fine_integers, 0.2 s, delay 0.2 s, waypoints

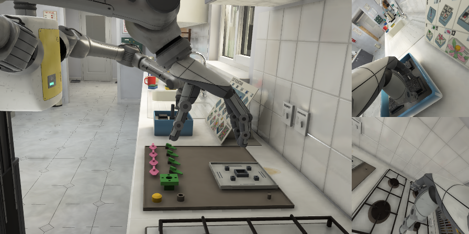R 547 -526 302, 0 0 -100, 98 -18 0, 104, tips 9 -10 133, 25 112 135, 6 113 135, -11 113 131. L 617 425 89, -8 -7 -99, 0 -100 7, 39, tips 14 -22 134, 25 -77 136, 7 -77 135, -11 -47 60. Base. Camera 434 -1070 479, 10 96 -25, 100 -9 3
54736,-52567,30221,24089,20150,27,10370,876,-996,13307,2486,11225,13492,649,11268,13535,-1137,11308,13134,61659,42490,8950,30669,-115,-1299,3868,1390,-2209,13403,2533,-7711,13562,652,-7682,13535,-1074,-4708,6006,0,0,0

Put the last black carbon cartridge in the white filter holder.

54701,-52587,30230,24109,20181,-68,10370,877,-993,13308,2491,11222,13493,654,11266,13535,-1140,11305,13136,61646,42377,8427,30672,-129,-1298,2394,1390,-4314,12905,2458,-6540,13284,626,-6532,13177,-1072,-4641,6017,-2,-26,-11
